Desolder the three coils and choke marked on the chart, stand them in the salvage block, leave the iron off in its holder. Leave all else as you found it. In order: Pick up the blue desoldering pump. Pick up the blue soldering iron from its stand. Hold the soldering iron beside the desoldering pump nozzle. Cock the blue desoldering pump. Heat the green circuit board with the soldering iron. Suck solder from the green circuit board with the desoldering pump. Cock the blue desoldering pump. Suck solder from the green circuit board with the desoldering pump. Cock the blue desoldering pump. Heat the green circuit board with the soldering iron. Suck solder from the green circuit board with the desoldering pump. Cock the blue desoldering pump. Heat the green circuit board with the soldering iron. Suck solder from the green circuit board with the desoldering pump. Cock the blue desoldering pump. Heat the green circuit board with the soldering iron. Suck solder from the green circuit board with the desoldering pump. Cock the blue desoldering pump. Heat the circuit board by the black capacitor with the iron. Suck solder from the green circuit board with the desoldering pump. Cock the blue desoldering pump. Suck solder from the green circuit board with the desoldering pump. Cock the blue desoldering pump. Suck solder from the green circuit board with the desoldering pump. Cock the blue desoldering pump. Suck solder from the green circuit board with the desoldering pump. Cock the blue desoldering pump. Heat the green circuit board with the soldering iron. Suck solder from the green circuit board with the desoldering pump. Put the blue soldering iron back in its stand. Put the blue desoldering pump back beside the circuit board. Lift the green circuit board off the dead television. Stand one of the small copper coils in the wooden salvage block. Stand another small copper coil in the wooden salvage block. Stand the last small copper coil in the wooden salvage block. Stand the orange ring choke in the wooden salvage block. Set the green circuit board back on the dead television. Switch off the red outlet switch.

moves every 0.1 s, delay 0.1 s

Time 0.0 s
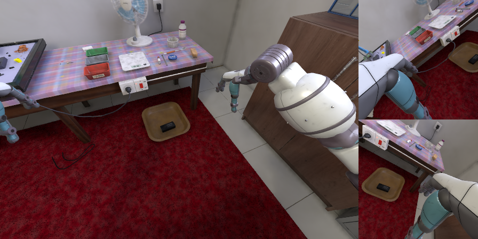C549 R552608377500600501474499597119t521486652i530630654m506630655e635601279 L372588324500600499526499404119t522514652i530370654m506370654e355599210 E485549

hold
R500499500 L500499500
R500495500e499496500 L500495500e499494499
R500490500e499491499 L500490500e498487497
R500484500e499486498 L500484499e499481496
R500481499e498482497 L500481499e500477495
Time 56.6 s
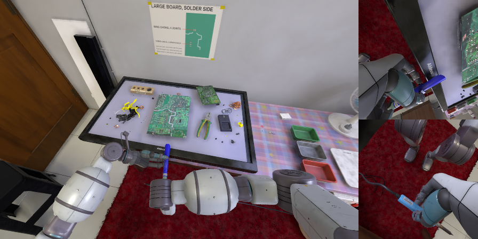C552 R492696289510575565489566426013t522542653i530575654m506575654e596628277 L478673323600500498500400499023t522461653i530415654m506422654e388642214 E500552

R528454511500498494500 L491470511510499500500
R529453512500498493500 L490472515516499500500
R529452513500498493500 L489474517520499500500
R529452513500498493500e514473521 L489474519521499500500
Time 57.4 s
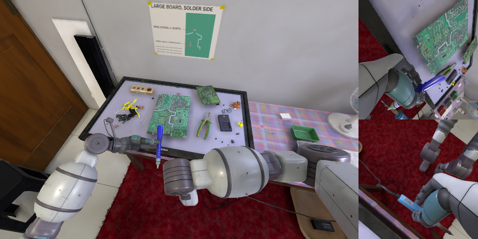C552 R514659297517573566506566425013t522542653i530575654m506575654e608600298 L470651336600502500502411455023t522461653i530415654m506422654e385641213 E500552

R509475540500499494500e498446536 L491479522520498500500
R504482548500499494500e495460527 L492482523520498500500
R499487554500498495500e492472519 L494485526520498500500t499497499i500502499
R497490556499498495500 L496489527520498500500
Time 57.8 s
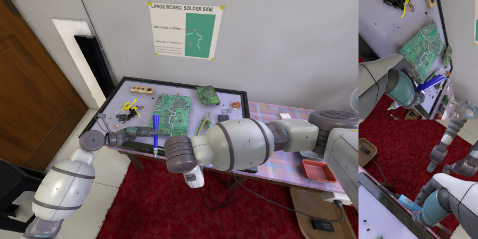C552 R518650313522571567512566426013t522542653i530575654m506575654e607583309 L466643345600503502504427432023t522461653i530415654m506422654e388642215 E500552

R496490557500499495500e487479517 L497491529520498500500
R496490556500499495500e485467522 L498494529520498500500
R496490556501498495500e484466522 L498495531521498500500
R496489557501497495500e483473518 L498495531521498501500
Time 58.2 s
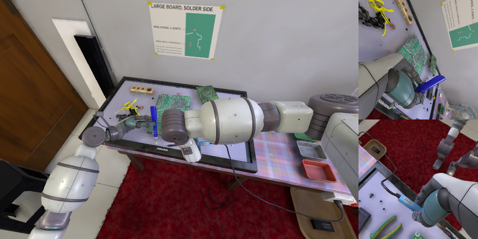C552 R517646336525570566518564425013t522542653i530575654m506575654e601572317 L465639357600502505505449414023t521462653i530416654m506422654e395646220 E500552

R497491555500498496500e483483513 L498495531520498501500
R496490555500498496500 L499494531520498500500
R493495551501498496500 L499495531520498500500
R489499545501498496500 L499496530520498500500
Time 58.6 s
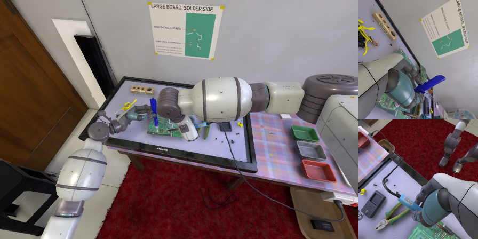C552 R515642359528569567524562425013t522542653i530575654m506575654e593566322 L464637370600501507507475403023t521462653i530416654m506422654e405649229 E500552

R484507534 L498498528518498500500
R480512524 L498503523515498500500
R477517517 L499511513509498500500
R477517514 L500516505
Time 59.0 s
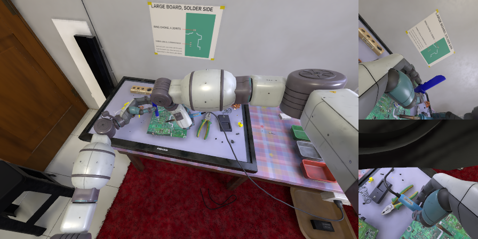C552 R509645372530568567526562426012t522542653i530575654m506575654e582568325 L464637380600500509509499400023t521462653i530416654m506422654e415650237 E500552

R485512509 L500514500
hold
R500499500 Lt501497499
hold
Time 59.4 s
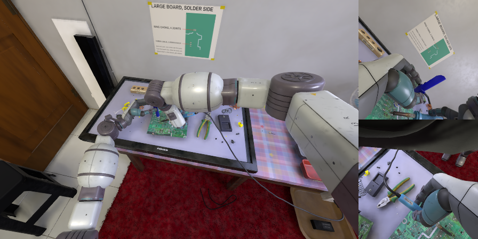C552 R504649375530568567527562426012t522542653i530575654m506575654e577570326 L464641381600499509509500400023t521462653i530416654m506422654e417651237 E500552

L500500500
R500500500500499500500
hold
R500500500
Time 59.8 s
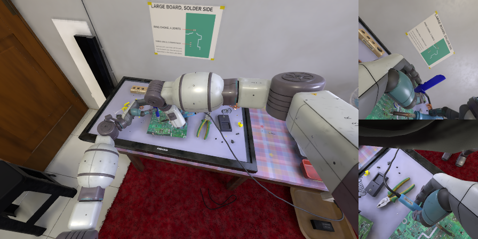C552 R504649375529568568527562426012t522542653i530575654m506575654e578570326 L464642381600500510510500400023t521462653i530416654m506422654e417651237 E500552

hold
hold
R498502507500498500500 L500501500500500501500
R496503512499497499500 L500502501
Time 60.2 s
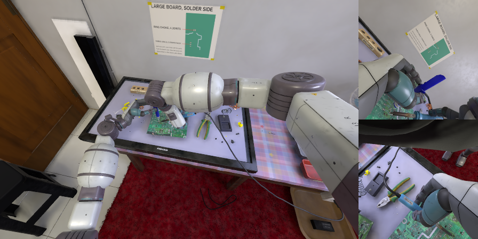C552 R504649375529568568527562426012t522542653i530575654m506575654e577570326 L464641381600500510510500400023t521462653i530416654m506422654e416651237 E500552

R496504510 L500502502500500502500
R497504504 L501502503
R498504500 L501502502501500502500
R499503500 L502502502
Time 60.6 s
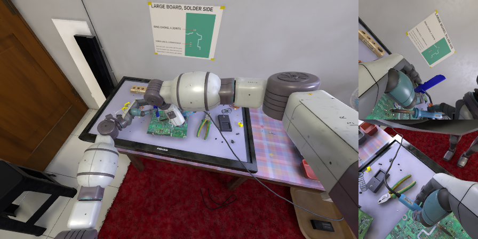C552 R503651378528568568529561426012t522542653i530575654m506575654e575571326 L464643382600502509509500400023t521462653i530416654m506422654e416651237 E500552

hold
R500501500
hold
hold
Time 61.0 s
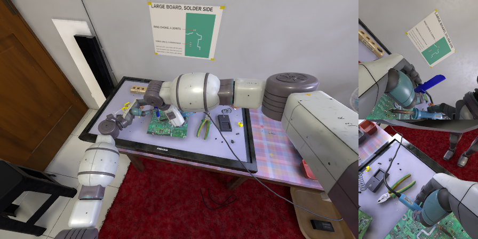C552 R502652378528568568529561426012t523542653i530575654m506574654e574571326 L464643382600503509509501400023t521462653i530416654m506422654e416650238 E500552

hold
hold
L500499499
hold
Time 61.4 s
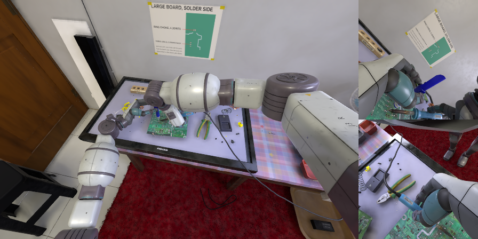C552 R502652378528568568529561426012t523542653i530575654m506574654e574571326 L464643382600503509509501400023t521462653i530416654m506422654e416650238 E500552

R500500500500499500500
hold
Rt501529488i499481493m500491496
hold
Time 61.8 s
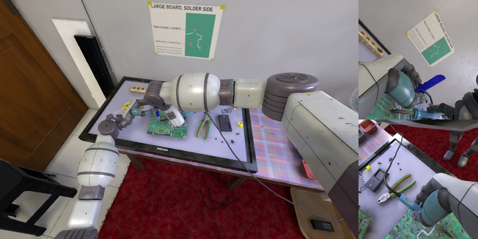C552 R502652378528568568530561427012t523542653i530575654m506574654e575571326 L464643382600503509509501400023t521462653i530416654m506422654e416651238 E500552

hold
hold
hold
hold
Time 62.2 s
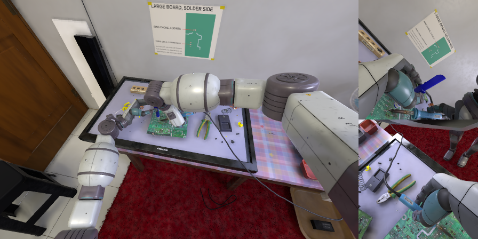C552 R502652378528568568530561427012t522542653i529575654m506574654e574571326 L464643382600503509509501400023t521462653i530416654m506422654e416651238 E500552

hold
hold
hold
L500501500
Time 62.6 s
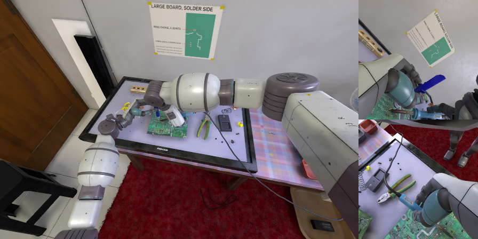C552 R502652378528568568530561427012t522542653i529575654m506574654e574571326 L464643382600503509509501400023t521462653i530416654m506422654e416651238 E500552

hold
hold
hold
hold
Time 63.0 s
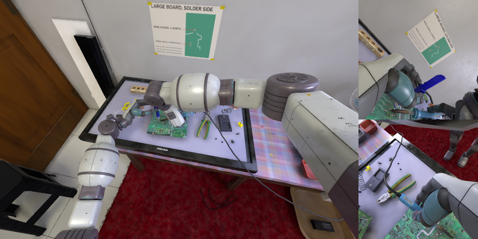C552 R502652378528568568530561427012t522542653i529575654m506574654e574571326 L464643382600503509509501400023t521462653i530416654m506422654e416651238 E500552

hold
Rt500529488
hold
hold
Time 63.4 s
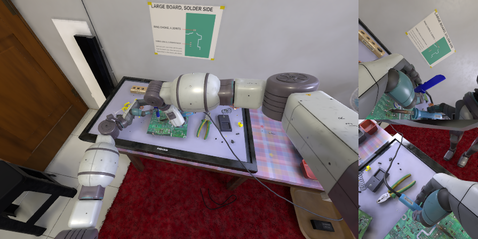C552 R502652378528568568530561427012t522542653i529575654m506574654e574571326 L464643382600503509509501400023t521462653i530416654m506422654e416651238 E500552

hold
hold
hold
hold
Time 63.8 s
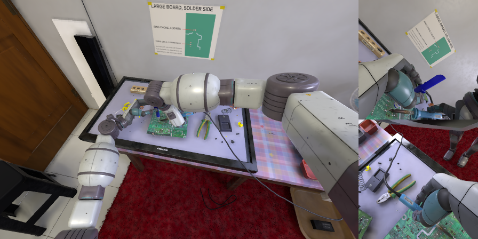C552 R502652379528568568530561427012t522542653i529575654m506574654e575571326 L464643382600503509509501400023t521462653i530416654m506422654e416651238 E500552

hold
Lt500497500m500503499
hold
hold
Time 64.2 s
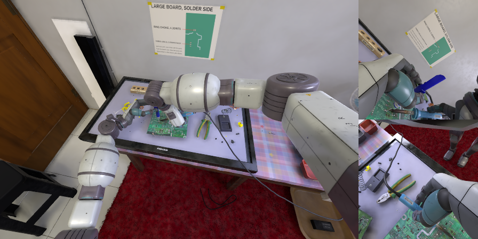C552 R502652378528568568530561427012t522542653i529575654m506574654e575571326 L464643382600503509509501400023t521462653i530416654m506422654e416651238 E500552

L500501500
hold
hold
hold
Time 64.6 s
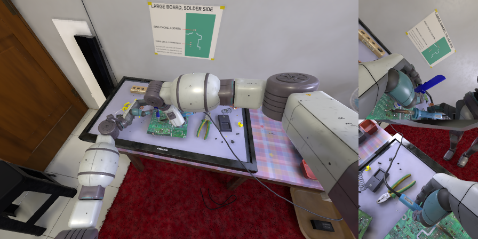C552 R502652378528568568530561427012t522542653i529575654m506574654e575571326 L464643382600503509509501400023t521462653i530416654m506422654e416651238 E500552

R501499499 L500501500
R504498499 L500505500
R506497499 L500507500
R504498500
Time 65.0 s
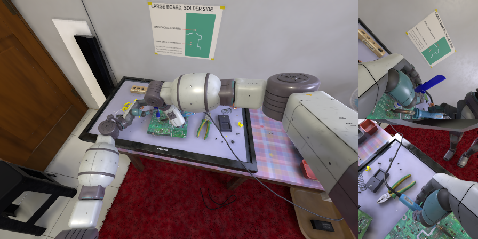C552 R503651378528568568530561427012t522542653i529575654m506575654e576571326 L464645382600503509509501400023t521462653i530416654m506422654e417651238 E500552

hold
hold
hold
Lt500495499i500503500
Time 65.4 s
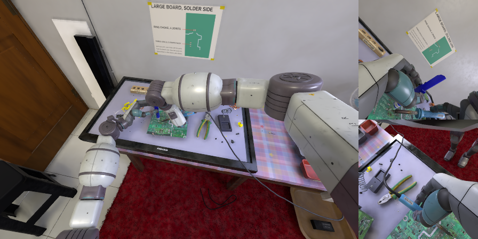C552 R504651378528568568530561427012t522542653i529575654m506575654e576570326 L464645382600503509509501400022t522462653i530416654m506422654e417651238 E500552

Rt500528489 Lt500490497i500506499m500504498
Lt501486496i500509498m500506498
R500500500
Lt500488497
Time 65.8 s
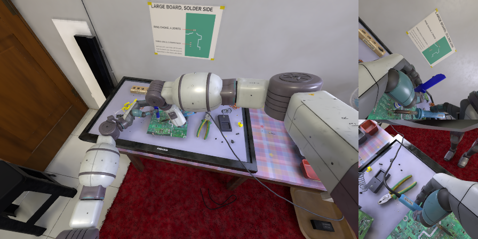C552 R504651378528568568530561427012t521542653i529575654m506575654e576570326 L464645382600503509509501400019t522460653i530418654m506423654e417651238 E500552

Lm501506498
hold
R502497499 L500496500
R506493498e507493501 L500489500
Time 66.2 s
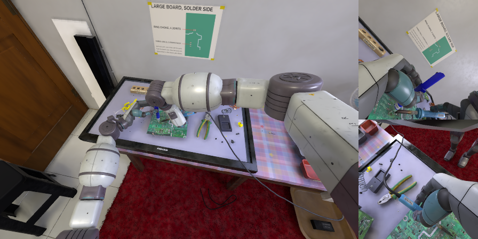C552 R504651378528568568530561427012t521542653i529575654m506575654e576570326 L464645382600503509509501400018t522459653i530418654m506423654e417651238 E500552

R509488498e510489501 L500483500
R510487497 L500480500
R507490497 L500484500
hold
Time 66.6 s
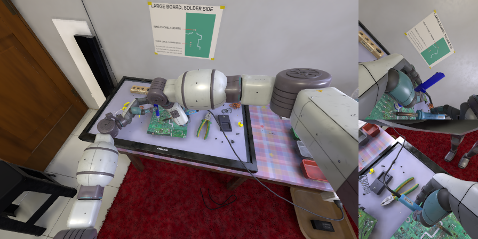C552 R507647377527568568530561427012t521542653i529575654m506575654e581567326 L464639382600503510509501400018t522459653i530418654m506423654e414650238 E500552

R501498500
hold
hold
R515488489 L492495490498501500500
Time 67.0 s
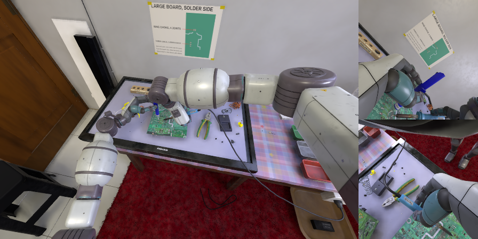C552 R508646377528568568530561427012t521542653i529575654m506575654e581566326 L464638382600503510509501400018t522459653i530418654m506423654e414650238 E500552

R527478477 L485491479496501500500
R527481463500501503500 L485492472491501500500
R515493453500502505500 L493497470486501499500
R506504446500503506500 L496502470483501499500
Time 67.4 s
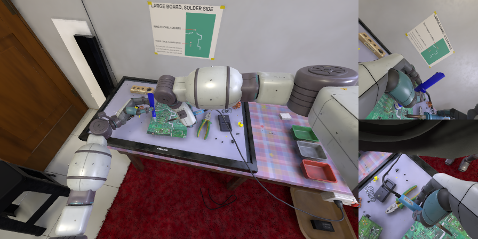C552 R516640366526569568528562426013t521542653i529575654m506575654e595565322 L460635374600504508509492401018t522459653i530418654m506423654e405649229 E500552

R501508445500503506500e520512488 L497504471482501499500
R499511442500503506500e517514488 L498505471482502500500
R500510442500503506500e514514488 L498504470482502500500
R500510441499503506500 L498504470482502500500
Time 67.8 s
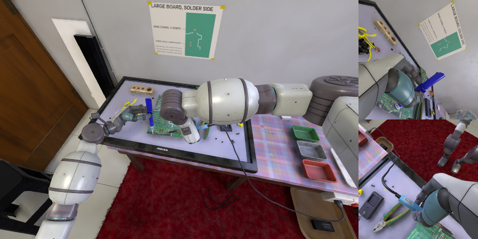C552 R517643347524570568520564426013t521542653i529575654m506575654e601568318 L459637363600504507508471405018t522459653i530418654m506423654e397646221 E500552

R500510442499503506500 L498504470481502499500
R499511442499503507500 L498505471481502499500t499488496
R500510443500503507500 L499505471482502499500
R500511442500503506500 L500506471482502500500
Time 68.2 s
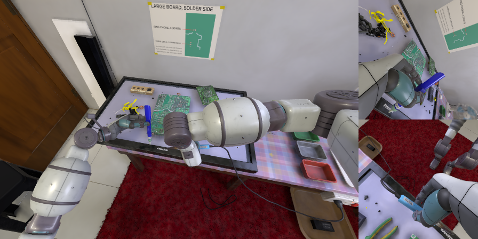C552 R516648321519572566510566425013t521542653i529575654m506576654e608578311 L458639350600504504505444417018t522459653i530418654m506423654e385640212 E500552

R498512443500503506500 L501508472482503500500
R493517449500503506500 L502511472481503500500
R487522458500502506500 L505514472481502499500
R479531467499502505500e483529493 L508519471481502499500
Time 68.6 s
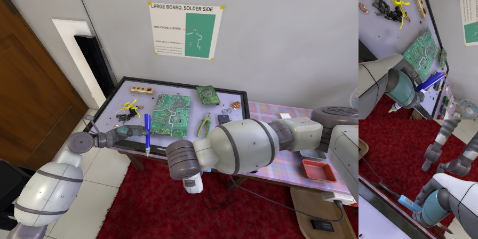C552 R515653301516573566503567426013t521542653i529575654m506576654e608586307 L458642340600504501504427432018t522459652i530418654m506423654e379637209 E500552

R472537473499502505500e477531495 L510523471482502499500
R468542477500502505500 L512527471482502500500
R467543478500501505500 L514530471482502500500
R468543478500501505500 L515530473482502500500e502501495
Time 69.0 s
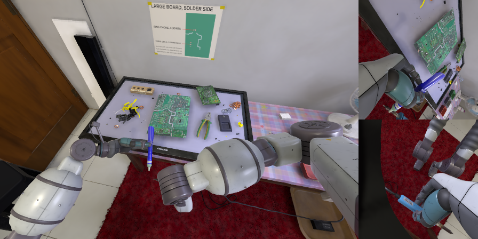C552 R503669288513574566495567426013t521542653i529575654m506576654e597602303 L463652326600503498501410455018t522459652i530418654m506423654e376634204 E500552

R468543479499502505500 L516531473481502500500e504502496
R473544483499501504500 L516530474482502500500
R478545489500501503500 L517529476485502500500
R485547495500500503500 L518527481489502500500
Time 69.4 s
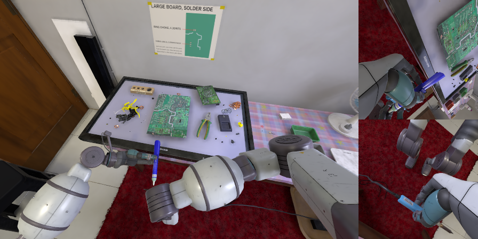C552 R491687281511575565490566426013t520542653i529575654m506576654e587614298 L469664315600501495500402479018t522459652i530418654m506423654e378636202 E500552

R490544501 L519524486493501500500t498489497m500507497
R496529511 L520522490
R499512520 L519522493
R501501528t503528489m501488495 L513519497
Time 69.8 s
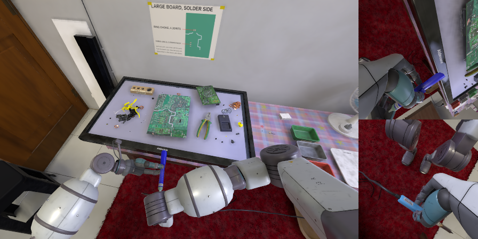C552 R488701281510575565489566426013t520542652i529575654m506576654e584618295 L476673310600500494499401488018t521460653i530418654m506423654e382638201 E500552

R501499528 L506516500
R501499520 L501510500
hold
hold
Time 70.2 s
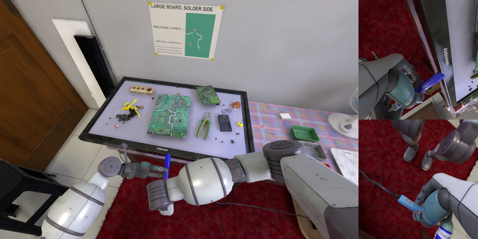C552 R488702292510575565489566425013t521542653i529575654m506576654e586615297 L480680309600500494499401488018t521460653i530418654m506423654e385640200 E500552

L500499500
hold
R500500504 L500500502499500500500
R500500512 L499501504497499500500
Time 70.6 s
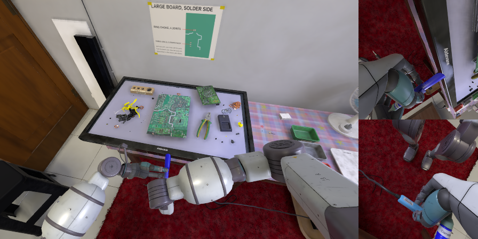C552 R488702292510575565489566426013t521542653i529575654m506576654e586615298 L480679309600500494500401488018t521460653i530418654m506423654e385640201 E500552

R501500518 L499502506497499500500
R501500519e500492508 L499501506
R501500516 L500500506
R500499514 L500500506
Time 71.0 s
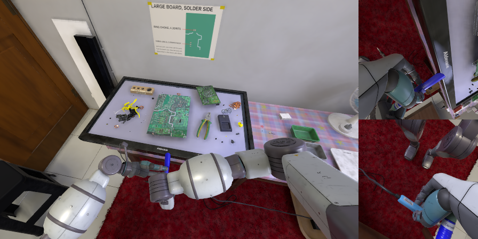C552 R488702298510575565489566426013t521542653i529575654m506576654e586612300 L479680311600500495500400491018t520459653i530419654m506423654e385640203 E500552

R500500513 L501499508t501489497
R500500517 L501499511
R501500520 L501499514
R501501522 L501498516t503490497i499507498
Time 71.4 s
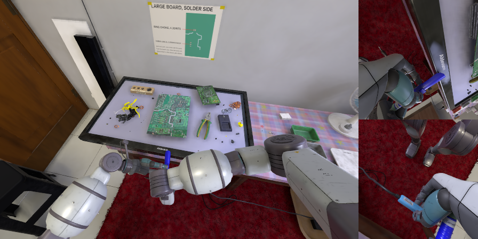C552 R488701303509574566489567427013t521542653i529575654m506576654e586611302 L479680315600500495500400490017t519458652i530419654m506423654e386641207 E500552

R501501523 L501498516
R501501522 L501498515
R502501521 L501499513t504491498i500508498m500508497
R502502519 L501499510
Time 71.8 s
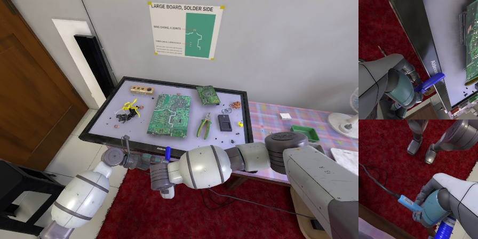C552 R488701309509573568490568428013t521542653i529575654m506576654e586609303 L480679321600500495500400490017t519457652i529418654m506423654e388642213 E500552

R502502517t504529489m500489496 L500499507
R502502514
hold
R502502511
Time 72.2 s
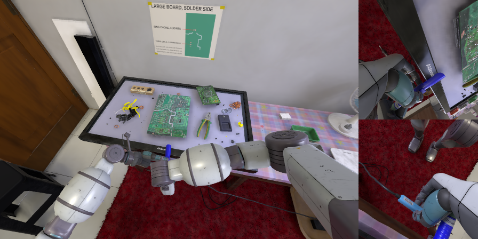C552 R488701312508572569490570429013t521542653i529575654m506576655e586609303 L480679323600500495500400490017t519458652i530418654m506423654e388642214 E500552

hold
Lt505491498
hold
Lt504493499i500507499m501506498
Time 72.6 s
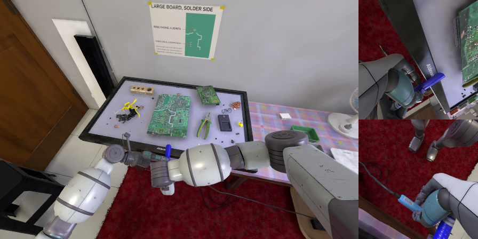C552 R488701312508571569490570429013t521542653i529575654m506575655e586609303 L480679323600500495500400490017t519458652i530418654m506423654e388642214 E500552

L501500501497499500500t501498499i500502499m500502499
L501501501494499500500t500501500i500500499m499500500
L500502501493498500500i500499500m499500500
L500502500493498500500t501501500m500499500
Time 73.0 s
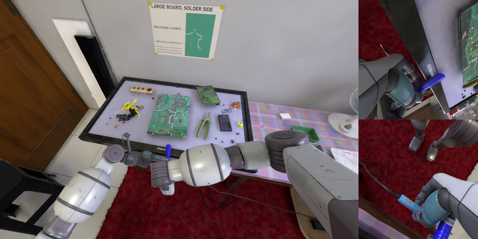C552 R488701312508571570490570429013t521542653i529575654m506575655e586609304 L480679324600500496500400494020t518459652i530415654m505421654e388642215 E500552

L500502499495499500500t501501500i500501500
L501502500t501501500i500500499m501499500
Lt501501500
hold
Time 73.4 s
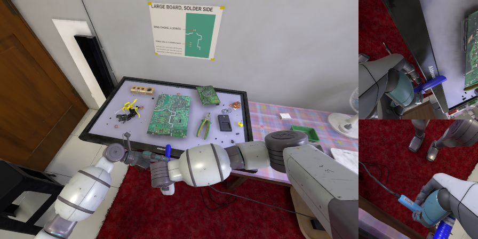C552 R488701312508571570490570429013t521542653i529575654m506575655e586609303 L480680323600500497500400500023t518461653i530415654m506420655e388642216 E500552

Lt502500499
hold
hold
L500502502t501500500
